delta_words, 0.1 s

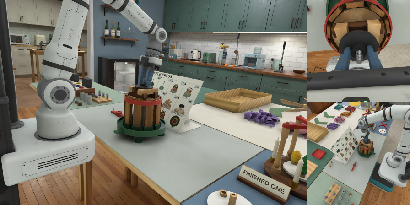R -30 174 973, -19 97 -17, 65 0 -76, 35. Base. Camera 428, 2 26 96, 100 -7 0

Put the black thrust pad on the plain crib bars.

R right 0 tipaway 0 open 15 B500500500
